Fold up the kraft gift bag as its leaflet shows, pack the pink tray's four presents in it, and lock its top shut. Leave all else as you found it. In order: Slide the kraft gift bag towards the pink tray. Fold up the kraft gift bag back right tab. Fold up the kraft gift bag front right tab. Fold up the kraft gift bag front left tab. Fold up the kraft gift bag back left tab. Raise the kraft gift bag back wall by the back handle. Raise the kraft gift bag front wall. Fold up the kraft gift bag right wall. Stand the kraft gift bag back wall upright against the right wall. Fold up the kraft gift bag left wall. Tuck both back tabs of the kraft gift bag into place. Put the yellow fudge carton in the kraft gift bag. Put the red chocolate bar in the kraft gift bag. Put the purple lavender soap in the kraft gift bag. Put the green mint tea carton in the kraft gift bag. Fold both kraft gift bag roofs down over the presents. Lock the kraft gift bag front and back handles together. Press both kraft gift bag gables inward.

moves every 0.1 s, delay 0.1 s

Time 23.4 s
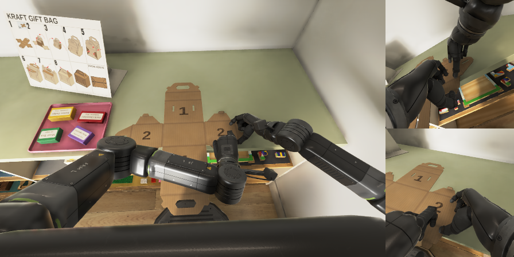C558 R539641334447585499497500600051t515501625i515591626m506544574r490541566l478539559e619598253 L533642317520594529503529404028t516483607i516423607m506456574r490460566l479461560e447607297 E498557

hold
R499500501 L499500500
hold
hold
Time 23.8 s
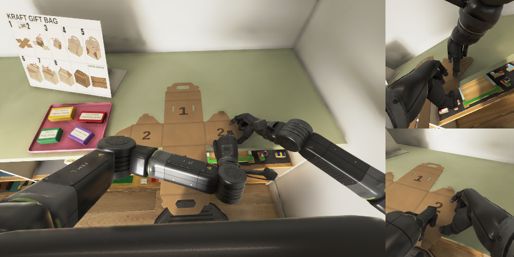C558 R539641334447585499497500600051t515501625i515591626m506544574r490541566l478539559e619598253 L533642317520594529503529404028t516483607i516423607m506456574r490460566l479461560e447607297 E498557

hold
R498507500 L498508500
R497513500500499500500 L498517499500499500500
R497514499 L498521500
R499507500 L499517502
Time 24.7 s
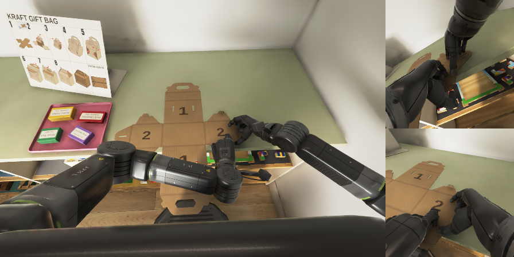C558 R538645335447585498496500600053t517500624i515592626m506544574r490541566l478539559e618599253 L533650319520594528504528404028t516483607i516423607m506456574r490460566l479461560e446609295 E498557

Rt497503500 L499492502491500499500e498494506
L499493503489500500500
L499493505488500500500t501500499
Rt496504500 L499493507489500499500
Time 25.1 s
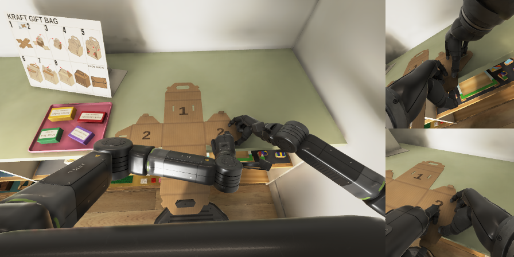C558 R538645335447585498496500600052t517500624i515592626m506544574r490541566l478539559e618599253 L533648319520597515504514401029t516483607i516423607m506456574r490460566l479461560e445607297 E498557

Ri499500500 L499495510492500499500
L499498512494500499500
Rt496504500 L499502512
R499506500t495504500 L498505510499500500500
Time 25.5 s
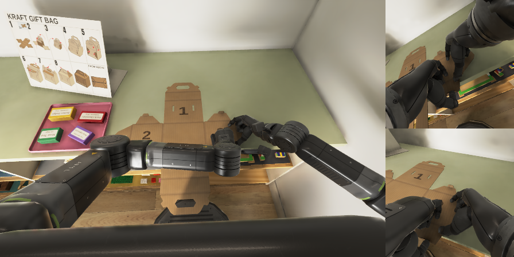C558 R538645335447585498496500600052t516501624i515592625m506544574r490541566l478539559e618599253 L533647323521598506504505400029t517483607i516423607m506456574r490460566l479461560e444606298 E498557

L499506506t499500499
Ri499499500 L499505503
Rt495505500 L499504501
hold
Rt495505500
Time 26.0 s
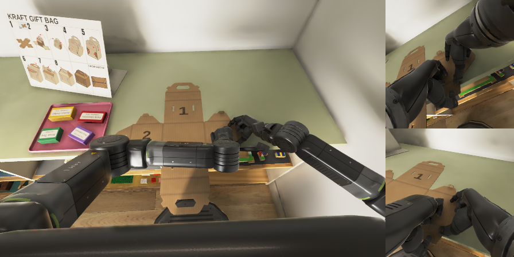C558 R538645335447585498496500600052t516501624i515593625m506544574r490541566l478539559e618599254 L533648324521598506504505400028t516483606i516423607m506456574r490460566l479461560e444606298 E498557

Ri499498499 L499502502
L499493501t499501500
R498504500t494505500 L496483499e499493506
R489493499t494506500 L483477496502500500500e486492507
R476482498i500498501 L467481494503500500500e470495504
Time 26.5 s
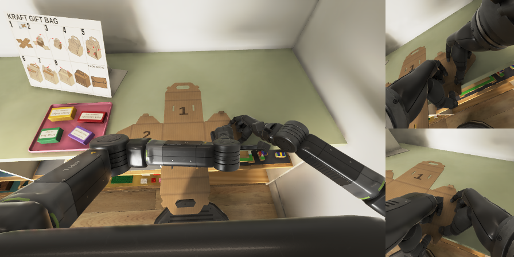C558 R538645335447585497496501600052t515501624i514592624m506544574r490541566l478539559e617600254 L532644324521598506504506400028t515483607i516423607m506456574r490460566l479461560e442604300 E498557

R460481498t499503500 L454489493504500500500t501500500e458498499
R451490498t504498501i501501501 L449495493504500500500e453498494
R446497497t505496500 L447499492504500501500e450496491
R447499498 L448500492504500501500e449494488
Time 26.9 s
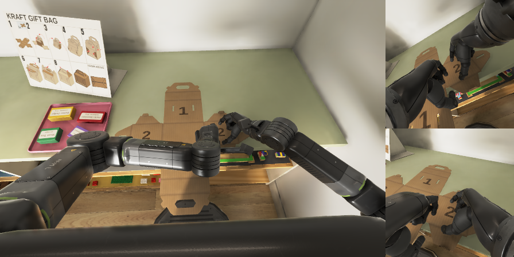C558 R522639334447585498496500600048t513504624i515591625m506544574r490541566l478539559e605611259 L514640321521597512504511401028t516483607i516423607m506456574r490460566l479461560e423603298 E498557

R448500497 L449501492504500500500e449492484
R447500498 L449501492504500500500e448490481
R447500497 L448501492504500500500e448487478
R446500497 L448501492504500501500e448484474
